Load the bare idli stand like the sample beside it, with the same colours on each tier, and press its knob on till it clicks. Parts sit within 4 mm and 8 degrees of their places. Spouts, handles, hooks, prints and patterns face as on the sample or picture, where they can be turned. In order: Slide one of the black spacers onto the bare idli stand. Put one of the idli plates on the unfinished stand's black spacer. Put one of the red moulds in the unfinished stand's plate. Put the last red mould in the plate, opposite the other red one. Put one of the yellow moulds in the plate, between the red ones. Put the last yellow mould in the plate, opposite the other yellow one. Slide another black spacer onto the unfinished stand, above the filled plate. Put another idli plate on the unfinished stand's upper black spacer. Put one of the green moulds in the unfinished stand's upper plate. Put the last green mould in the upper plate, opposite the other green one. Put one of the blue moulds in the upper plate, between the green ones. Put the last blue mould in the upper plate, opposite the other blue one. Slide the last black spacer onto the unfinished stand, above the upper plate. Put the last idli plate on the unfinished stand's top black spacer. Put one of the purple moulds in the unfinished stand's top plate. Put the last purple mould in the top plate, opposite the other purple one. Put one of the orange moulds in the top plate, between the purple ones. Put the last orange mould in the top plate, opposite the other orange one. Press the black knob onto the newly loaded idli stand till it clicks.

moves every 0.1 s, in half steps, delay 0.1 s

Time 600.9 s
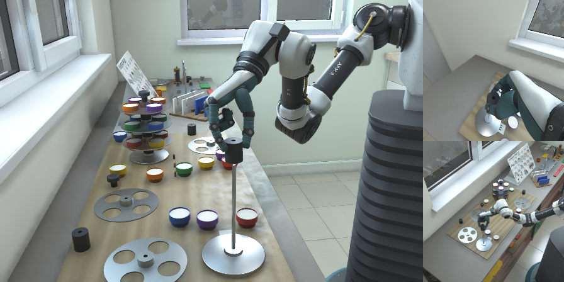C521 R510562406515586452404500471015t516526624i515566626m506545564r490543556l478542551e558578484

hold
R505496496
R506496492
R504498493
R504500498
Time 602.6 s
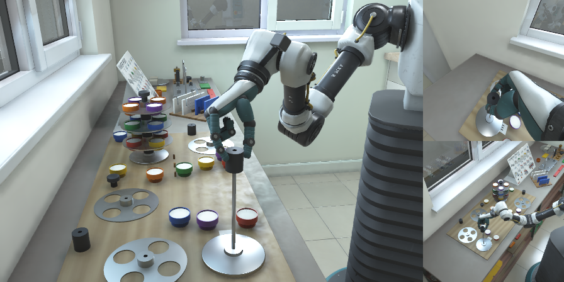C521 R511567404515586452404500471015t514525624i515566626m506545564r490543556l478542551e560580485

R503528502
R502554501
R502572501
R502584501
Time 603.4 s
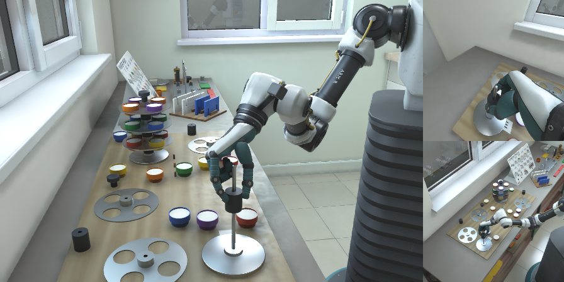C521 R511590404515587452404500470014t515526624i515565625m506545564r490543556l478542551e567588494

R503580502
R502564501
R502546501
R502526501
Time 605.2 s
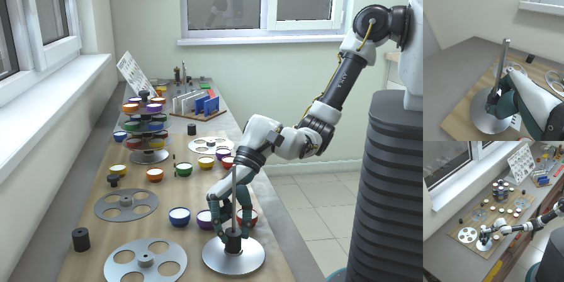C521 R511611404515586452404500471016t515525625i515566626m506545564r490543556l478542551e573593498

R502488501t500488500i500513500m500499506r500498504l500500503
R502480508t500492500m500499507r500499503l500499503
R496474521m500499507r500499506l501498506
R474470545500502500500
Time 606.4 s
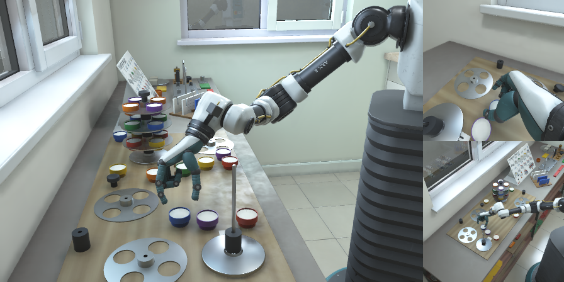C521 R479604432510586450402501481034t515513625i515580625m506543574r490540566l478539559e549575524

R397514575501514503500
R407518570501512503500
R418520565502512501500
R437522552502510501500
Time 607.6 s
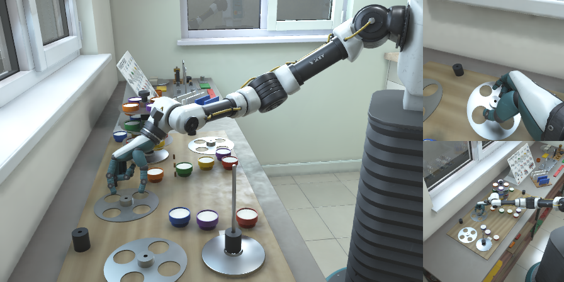C521 R447612455503587450400500495034t515513625i515580625m506543574r490540566l478539559e542567519

R490520515499502502500t500505500i500495500
R492524512t500504500i500495500
R497522508t500504500i500495500
R502516504500500500500t500504500i500495500
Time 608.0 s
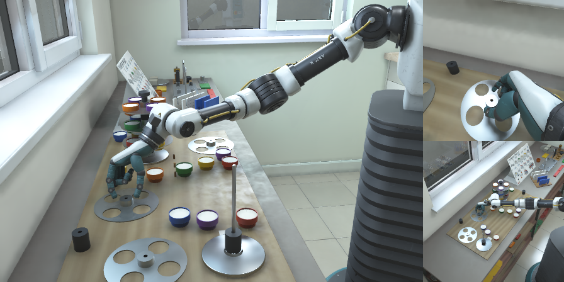C521 R445617457502587450400500495024t515519625i515573626m506543574r490540566l478539559e542567517

R504508501t500505500i500495500
Rt500505500i500495500
Rt500505500i500495500
Rt500503499i500497499
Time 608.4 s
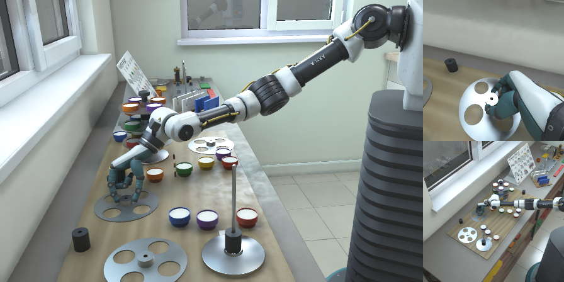C521 R444619457502587450400500495017t515524625i515568626m506543574r490540566l478539559e543568515

Rt501509498i501491498m500500498r500500498l501500499
Rt501516496i502485496m500500497r500500497l501500497
Rt501518495i502483495m500500497r500500497
Rt501518495i502483495m500500497r500500497l501500497
Rm500500497r500500497
Rm500500497r500500497l500500498
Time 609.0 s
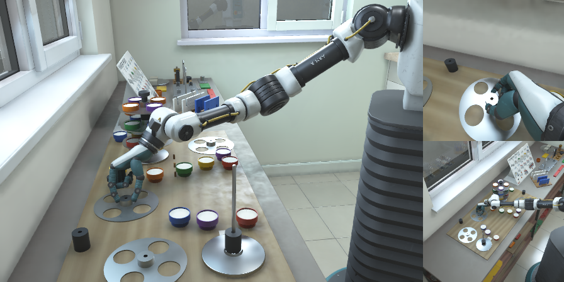C521 R444619457502587450400500495015t515525624i515567625m507544571r490540563l479539556e543568515

R506494502i503482495m500500497r500500497l500500498
hold
Rm500500497r500501497l500501498
hold
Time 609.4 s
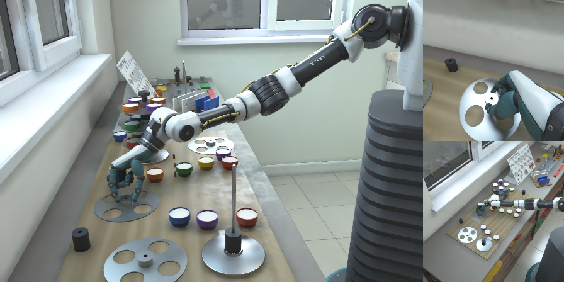C521 R445619457502587450400500495015t515526624i516567626m507544567r490540559l479539554e543568516

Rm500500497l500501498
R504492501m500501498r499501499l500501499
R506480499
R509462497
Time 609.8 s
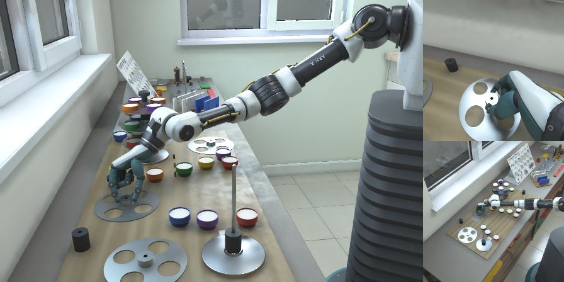C521 R445619457502587450400500495015t514526624i516567626m507544563r490541557l478541552e543568516

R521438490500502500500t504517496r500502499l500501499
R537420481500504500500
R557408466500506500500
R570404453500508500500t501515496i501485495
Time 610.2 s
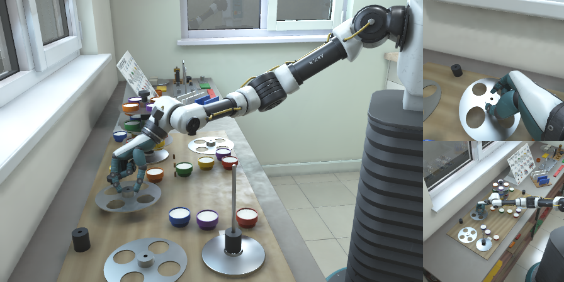C521 R448609455501587450400500497010t516529624i517563625m507545563r490543556l478542551e542566523

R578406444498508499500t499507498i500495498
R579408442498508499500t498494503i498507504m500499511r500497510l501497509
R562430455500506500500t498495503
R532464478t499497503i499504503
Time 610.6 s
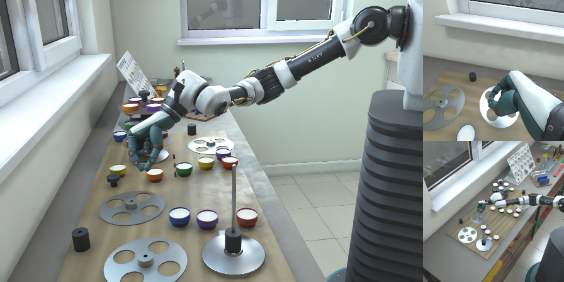C521 R462591444498586450400499503000t516539622i517553623m507544566r490542558l478541553e542564529

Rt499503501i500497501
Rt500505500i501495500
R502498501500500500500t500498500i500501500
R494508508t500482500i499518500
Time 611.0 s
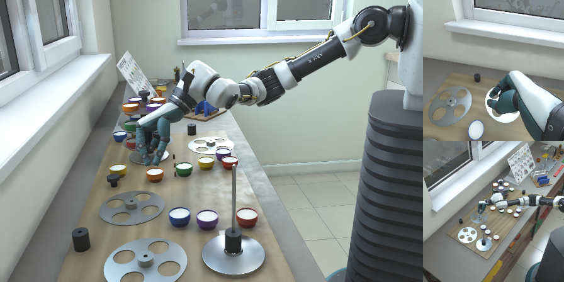C521 R466587442498587450400500504000t515538625i516555626m507544574r490540566l479539559e542565527

R483524515500498500500t500475500i499527500
R465548527500494500500
R452566535500492500500
R446578541500492500500
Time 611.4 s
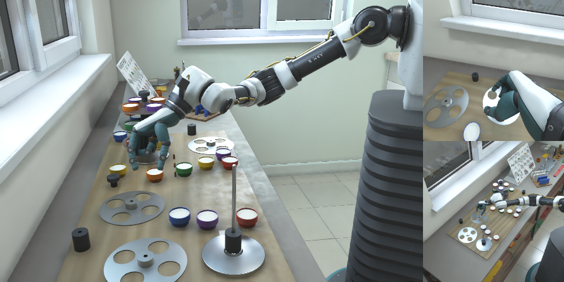C521 R462592444499587450400500502030t515516625i515578626m507544574r490540566l479539559e542565528

R447578539500492500500
R460566531t500499500
R474550521499496502500
R488526511
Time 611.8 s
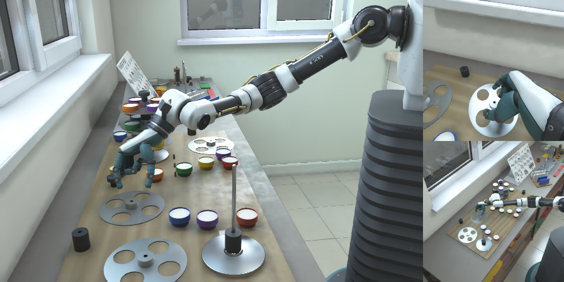C521 R451608452502587450400500497035t515513624i515581626m507544574r490540566l479539559e543567524

R497508505
hold
hold
hold
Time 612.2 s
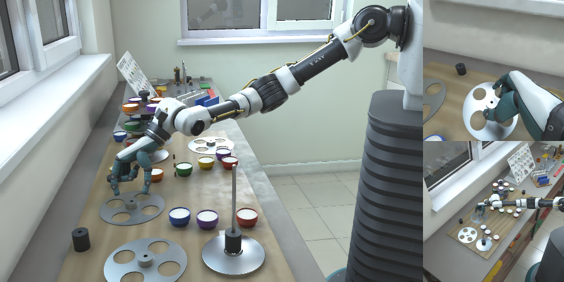C521 R449612453502586450400500496035t515513624i515581626m507544574r490540566l479539559e543568522

R501506503t500505500i499495500
R499518504
R501526503t500505500i500495500
R502526501t500504500i500493500
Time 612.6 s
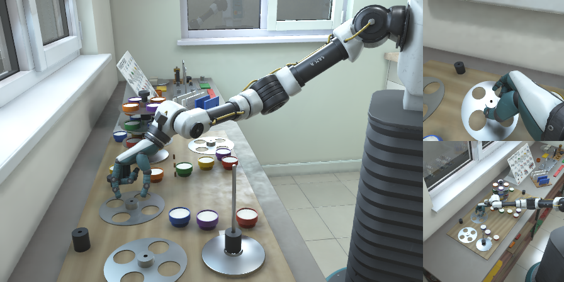C521 R449615453502586450400500496029t515517624i515577626m507544574r490540566l479539559e543569520

R503520502503500499500t500504500i500493500
R503512502t500504500i500493500
R503502502500500500500t500504500i500493500
Rt500504500i500493500
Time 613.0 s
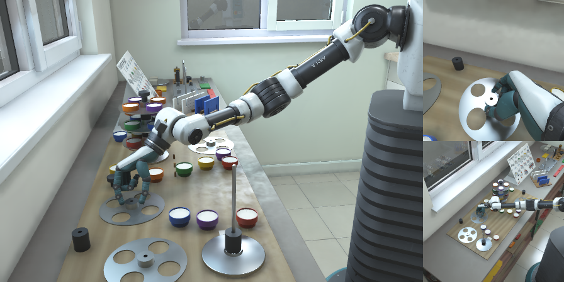C521 R449619454502587451400500496020t515521625i515569626m507544574r490540566l479539559e544570518

Rt500505500
Rt500501500i501496499
Rt501509498i502489497m500500499r500500499l500500499
Rt501516496i503482494m500500497r500500497l500500497
Rt501521494i503479493l501500497
R504488501m500500497r500500497l501501497
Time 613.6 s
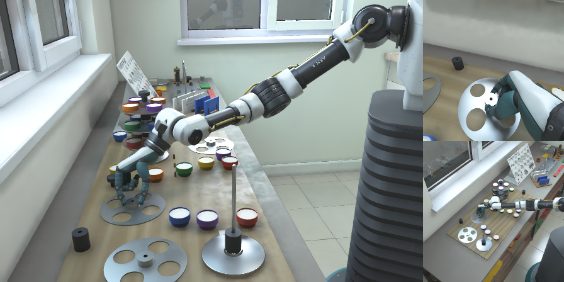C521 R449619454502587450400500496016t515523625i515564626m507544573r490540564l479539558e544570518

R506476499t502521494i504479493m500500497r500500497l501501497
R512456493500502500500m500500497
R522434488499506502500m500500497r500500497l500500498
R539416478500508500500
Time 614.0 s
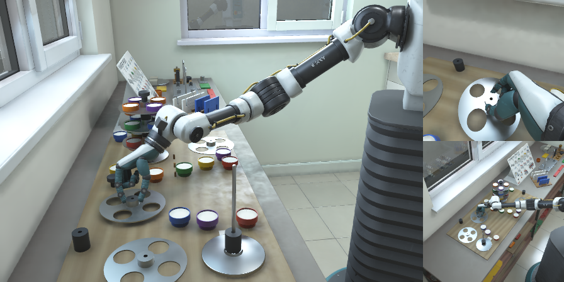C521 R450616453502587450400500496015t515524624i517564626m507544569r490540561l479540554e544570520

R557404466500512500500m500500497r500501497l500500498
R570398453500514500500
R577402450500516500500t503520494i501478492m500500497l500501499
R579404447501518498500
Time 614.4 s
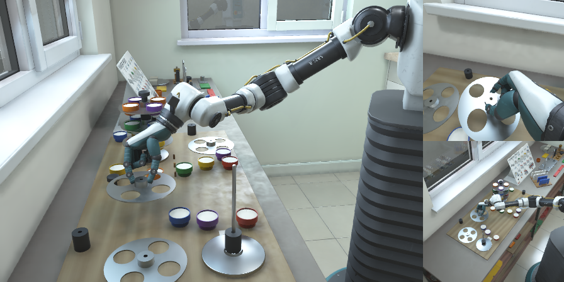C521 R459599447498587450400500504015t515525624i517564626m507544565r490541558l479540552e543567527

R578406444501518498500t504520494m500501498r500501499l500501499
R579406442500518500500
R581406441500518500500
R583410437501518498500t502521495r499501499l500501500
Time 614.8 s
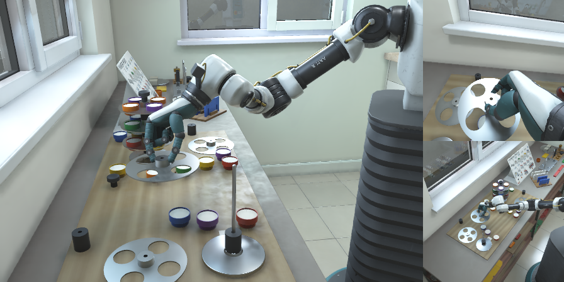C521 R474580436491587451402500517015t516524624i515564626m507545563r490542557l478541551e546572517

R586416432501518498500
R592432427500518500500
R597454423500518500500
R593480425500516500500t501521494r500501500
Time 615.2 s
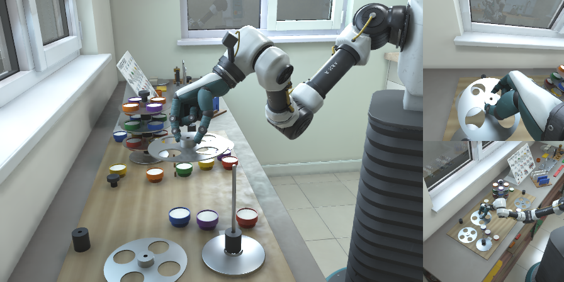C521 R490565423485587453405500530015t517524625i515564626m507545563r490543556l478542551e556578487

R587498431500514500500
R572508442500510500500
R553510456500506500500
R533508476500504500500
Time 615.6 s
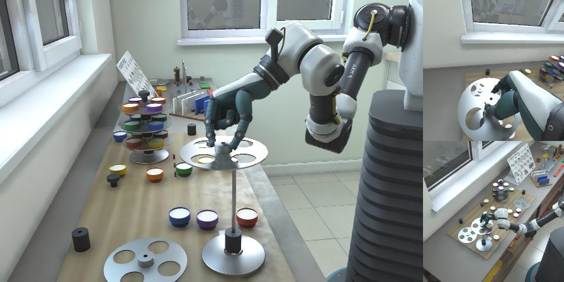C521 R507564409480587455408500540015t516524625i515564626m507545563r490543556l478542551e575579466

R517502489
hold
hold
hold
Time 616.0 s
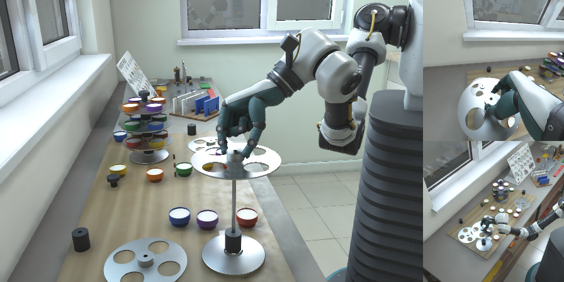C521 R511565406479587455409500542015t516524625i515564626m507545563r490543556l478542551e580579463

hold
hold
R502496501t500521494
hold
hold
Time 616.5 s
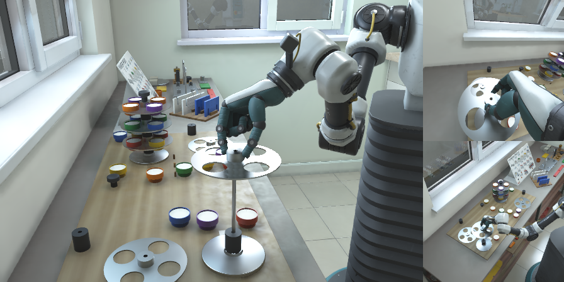C521 R511565406479587455409500541015t516524625i515564626m507545563r490543556l478542551e580579463

hold
R501500503499498502500
R499504504499496502500
R501506503
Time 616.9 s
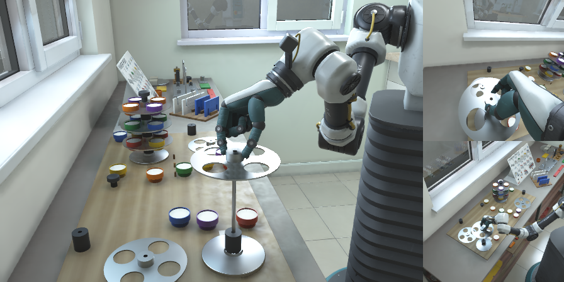C521 R510566406479587455409500541015t515524624i515564626m507545563r490543556l478542551e580579463

R502506501
R503506499
R504506501
R503506502
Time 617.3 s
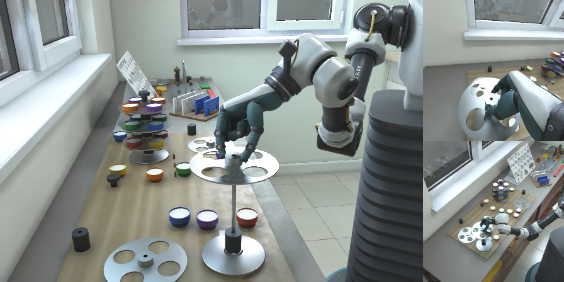C521 R510568406480587454408500540015t515524624i515564626m507545563r490543556l478542551e580580465

R503506502
R502504501
hold
hold
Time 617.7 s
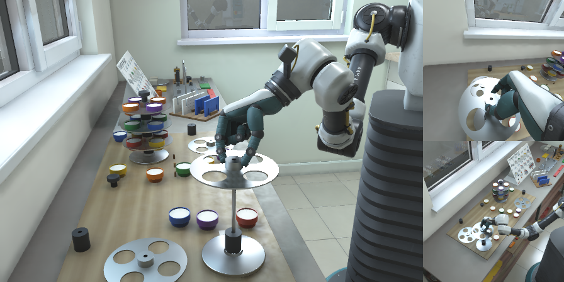C521 R510570406480587454408500540015t515524624i515564626m507545563r490543556l478542551e580581466

R502494501500500500500
hold
R503506502
R503526502
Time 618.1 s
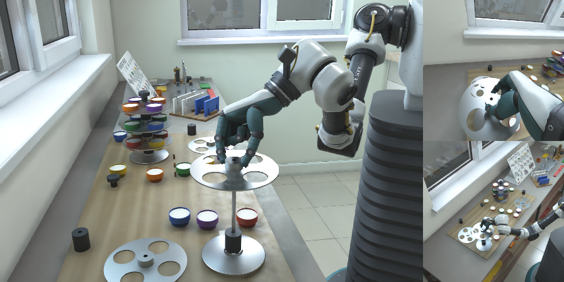C521 R510570406480587454408500540015t515524624i515564626m507545563r490543556l478542551e580581466

R503552502500502500500
R503570502
R503582502500502500500
R503588502
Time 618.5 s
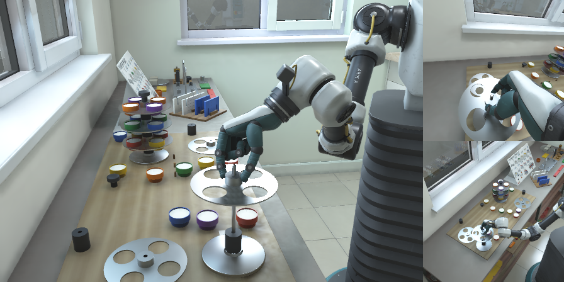C521 R510580406480587455409500541015t515524624i515564626m507545563r490543556l478542551e582585470

R502584501
R502576501
R503562502
R503546502
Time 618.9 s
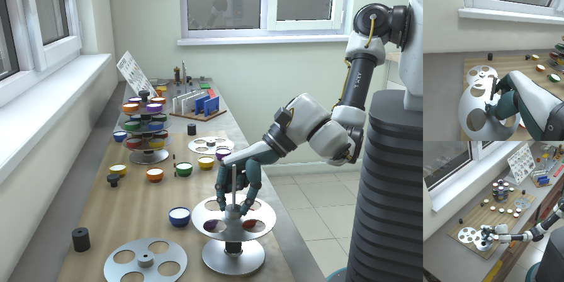C521 R510597406480587455409500541015t515524624i515564626m507545563r490543556l478542551e586591476

R502524501
R502508501
hold
hold
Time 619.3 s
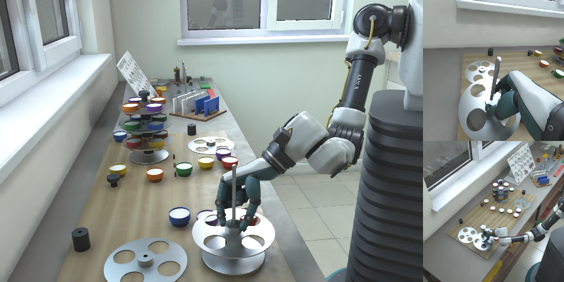C521 R510605406480587455409500541015t515524624i515564626m507545563r490543556l478542551e587592479

hold
Rt502511498i502489497
Rt500501500i500499500
Rt500498500i500502500
R504496501t500496500i500504500
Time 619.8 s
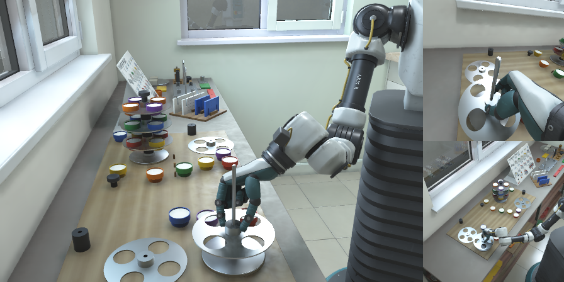C521 R510605406480587455409500541018t515523625i515565626m507545563r490543556l478542551e587592479

Rt500491499i500512499m500500502r500499502l500499501
Rt500480499i500523499m500499507r500498505l501498505
Rt500485500m500498508r500499504l500499503
Rt500492500i500511500m499499507r500497504l501498503
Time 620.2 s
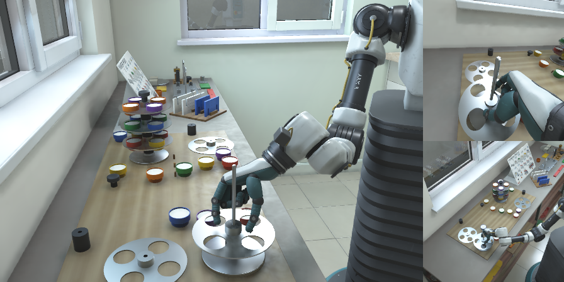C521 R510604406480587455409500541041t515508624i515583625m507544567r490542560l478540554e587593479

Rm499500505r500498504l501498503
R502496501
Rr500500502
Rr500500502l500500502
hold
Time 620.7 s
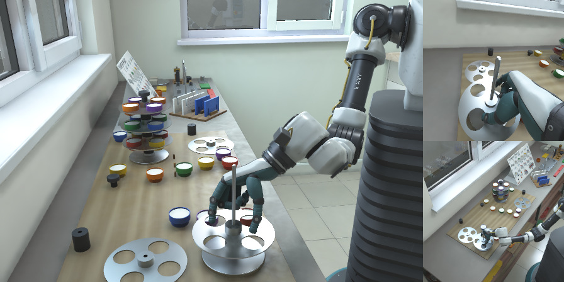C521 R510605406480587455409500541048t515504624i515590625m506543574r490539565l479538558e587593479

Rr500501501
R502494501l500501501
R502492501
R503486502
R507480507l501500500
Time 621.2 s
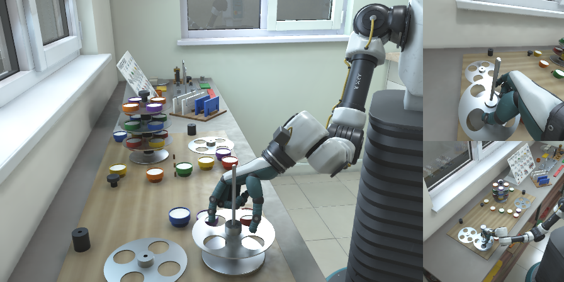C521 R510604406480587455409500541048t515504624i515590625m506543574r490540566l478539560e587592479

R511476524500496500500
R515478549500490500500
R520484574500486500500
R527494593503484499500
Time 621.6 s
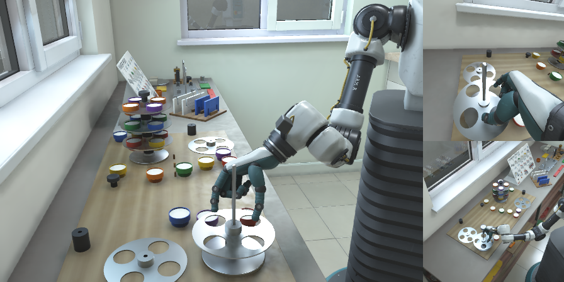C521 R512600413482587454407500537048t515504624i515590625m506543574r490540566l479539560e587594483

R531508590503482499500
R530526578503482499500
R524536557503486499500
R517538536503492499500
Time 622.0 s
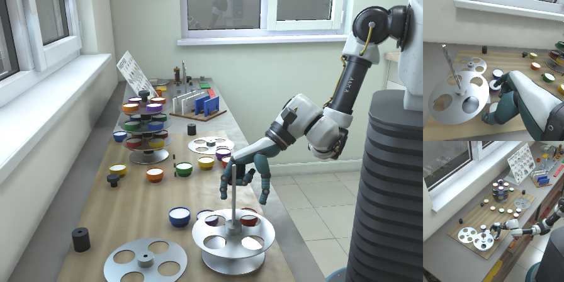C521 R518604430487588453403500526048t515504624i515590625m506543574r490540566l479539560e586600504

R511528519501494498500
R506514509
hold
hold
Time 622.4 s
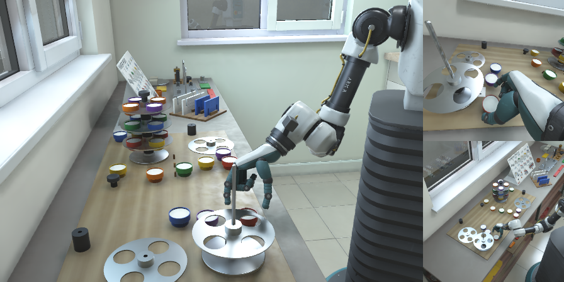C521 R519609433490588454403500522048t515504624i515590625m506543574r490540566l479539560e586600514

hold
hold
R501498498
hold
R501498498
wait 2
R503508502502500501500t500505500i500496500
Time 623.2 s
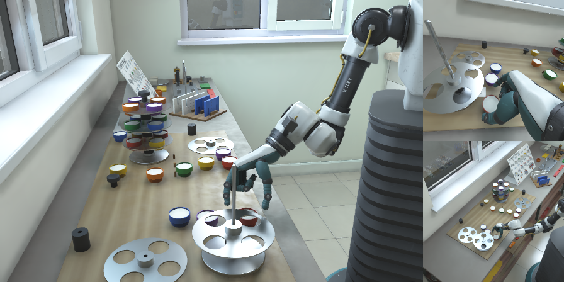C521 R519609433490588454403500522048t515504624i515590625m506543574r490540566l479539560e586600513

R504522505
R506530506t500505500i500496500
R503526502t500504500i500495500
R502518501t500504500i500495500
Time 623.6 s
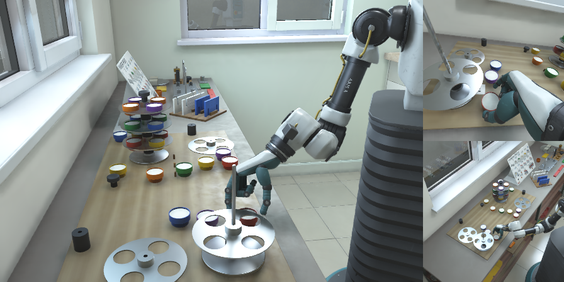C521 R520614434489588454403500522040t515509624i515585625m506543574r490540566l479539560e588601515

R502512501t500504500i500495500
R503506499t500503500i500495500
Rt500503500i500495500
Rt500503500i500495500
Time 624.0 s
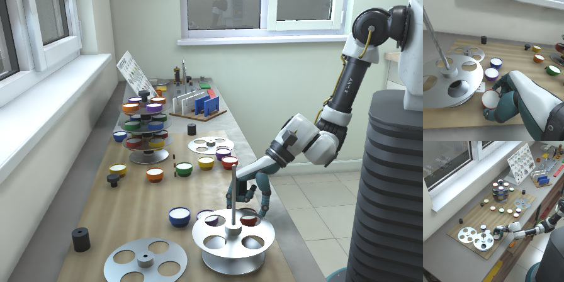C521 R520617434489588454403500522033t515514624i515578625m506543574r490540566l479539560e589601516

Rt500504500i500495500
Rt501503500
Rt501509499i501491499m500500498r500500498l500500498
R502494501t501514498i502486497m500500497r500500497
R502492501t501514498m500500497r500500497l501500497
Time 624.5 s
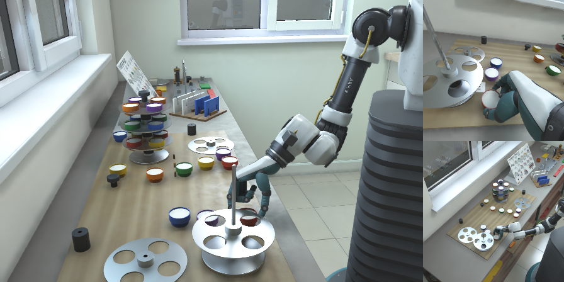C521 R520617434489588454403500522030t515515624i515576626m506543573r490540565l479539559e589601516

R505484503t501516498i502485497m500500497r500500497
R507474507500498500500m501500497r500500497l501501497
R513452513m501500497r500500497
R518434517500496500500
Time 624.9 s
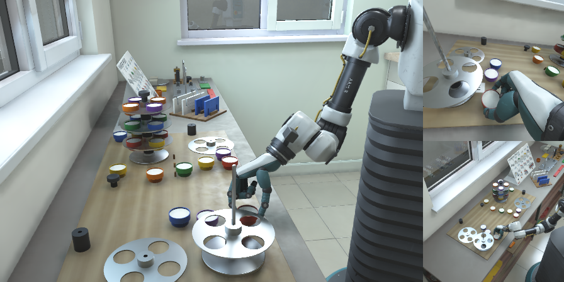C521 R520614435490588454402500522029t515515624i516575625m506543569r490540561l479539556e589601516

R518422502500494500500i501485497m500500497r500501497l500500498
R513422484500494500500
R505436460500494500500m500500497r500501498l500500498
R498458438500494500500
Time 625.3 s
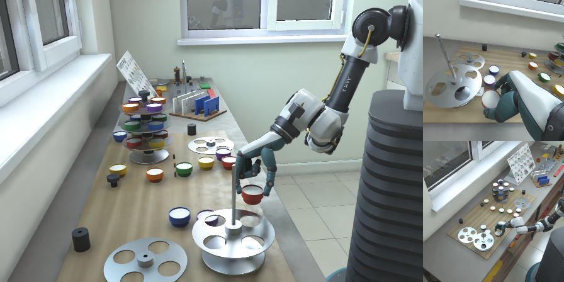C521 R523601435491588454402500519029t515515624i515575625m507543566r490541558l479540553e585600514

R489484423500494500500m500501498r499501498l500501499
R485500418500494500500
R485512432
R491516456499498502500
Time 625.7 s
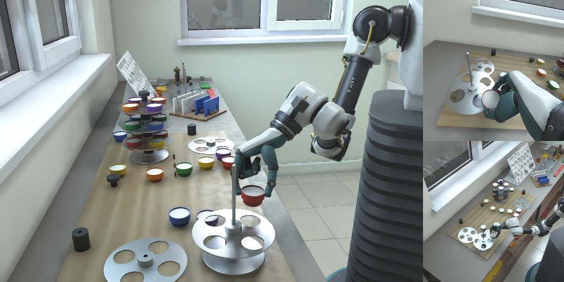C521 R521597421493588454401500515029t515515624i515575625m507544563r490542556l478541552e586598496

R497510479
R502502494
hold
hold
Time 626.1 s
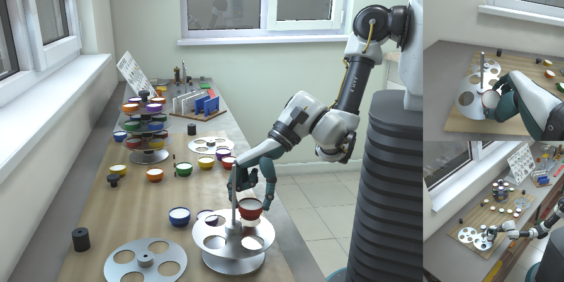C521 R519599415493588453401500514029t515515624i515575625m507544563r490542556l478541552e587597492

R502496501
R502498501
R502506501
R503516502
R504520501
